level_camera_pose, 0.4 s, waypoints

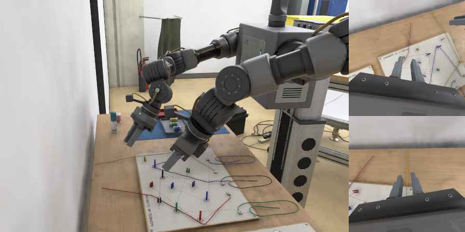R -152 478 909, -53 80 -27, -45 0 89, 22. L -3 405 649, -51 84 20, 37 0 93, 22. Camera 548, 1 38 92, 100 -2 0
R462620477447580473455500589022 L499601412449584520537500593022

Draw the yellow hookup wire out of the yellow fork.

R469608490457582462434500575022
